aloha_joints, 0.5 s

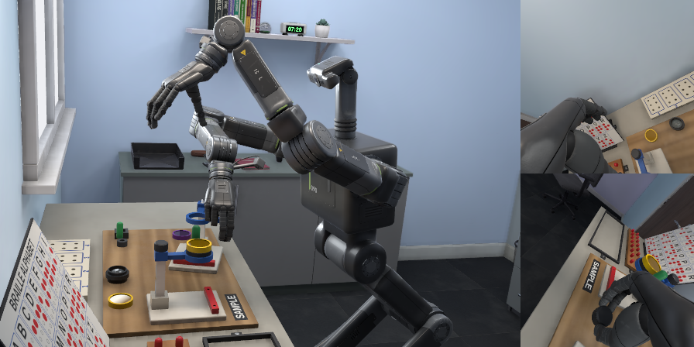R joints 109 16 -96 99 94 -50 14, 437 107 138, 0 0 -100, 32 95 0, 23, tips 15 26 124, 24 65 125, 6 65 125, -10 40 58, -21 40 53. L joints 118 18 -50 57 57 -109 27, 595 180 443, 0 0 -100, -100 0 0, 96, tips 15 12 123, 21 -106 124, 4 -106 125, -13 -107 122, -28 -104 102. Torso joints 225. Base. Camera 973 1408 669, -42 -87 -25, -91 41 7
[2.055, 0.319, -0.870, 0.988, 0.989, -1.903, 0.477, 1.00, 0.015, 0.012, 0.123, 0.021, -0.106, 0.124, 0.004, -0.106, 0.125, -0.013, -0.107, 0.122, -0.028, -0.104, 0.102, 1.907, 0.277, -1.675, 1.725, 1.634, -0.865, 0.241, 0.24, 0.015, 0.026, 0.124, 0.024, 0.065, 0.125, 0.006, 0.065, 0.125, -0.010, 0.040, 0.058, -0.021, 0.040, 0.053, 0.225, 0.000, 0.000, 0.000]

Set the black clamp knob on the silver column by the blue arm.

[2.052, 0.320, -0.870, 0.990, 0.989, -1.903, 0.478, 1.00, 0.015, 0.012, 0.123, 0.021, -0.106, 0.124, 0.004, -0.106, 0.125, -0.013, -0.107, 0.122, -0.028, -0.104, 0.102, 1.877, 0.443, -1.483, 1.670, 1.998, -1.118, -0.385, 0.09, 0.016, 0.038, 0.121, 0.023, 0.058, 0.124, 0.006, 0.061, 0.123, -0.010, 0.041, 0.057, -0.021, 0.041, 0.051, 0.226, 0.000, 0.000, 0.000]
